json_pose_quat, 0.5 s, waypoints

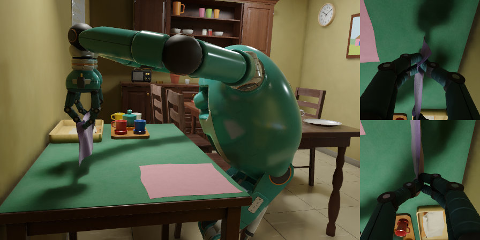R 572 121 946, 0 -2 -100, 100 5 0, 0, tips 0 -4 145, 12 7 146, -12 9 146. L 559 299 943, 0 1 -100, 100 5 0, 0, tips 0 8 145, 12 -5 146, -12 -6 147. Base. Camera 418 1148 1105, -15 -97 -17, -99 15 4
{"right": {"position": [0.572, 0.121, 0.946], "rotation": [0.006, 0.688, 0.726, -0.005], "gripper": 0.000, "thumb": [0.000, -0.004, 0.145], "index": [0.012, 0.007, 0.146], "middle": [-0.012, 0.009, 0.146]}, "left": {"position": [0.559, 0.299, 0.943], "rotation": [0.002, -0.690, -0.724, -0.003], "gripper": 0.000, "thumb": [0.000, 0.008, 0.145], "index": [0.012, -0.005, 0.146], "middle": [-0.012, -0.006, 0.147]}, "base": [0.000, 0.000, 0.000]}

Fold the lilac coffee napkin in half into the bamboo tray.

{"right": {"position": [0.572, 0.120, 0.946], "rotation": [0.009, 0.685, 0.729, -0.002], "thumb": [0.000, 0.018, 0.131], "index": [0.012, -0.012, 0.137], "middle": [-0.012, -0.008, 0.138]}, "left": {"position": [0.559, 0.300, 0.943], "rotation": [0.002, -0.687, -0.727, -0.003], "thumb": [0.000, -0.016, 0.131], "index": [0.012, 0.014, 0.136], "middle": [-0.012, 0.013, 0.136]}, "base": [0.008, -0.080, 0.000]}
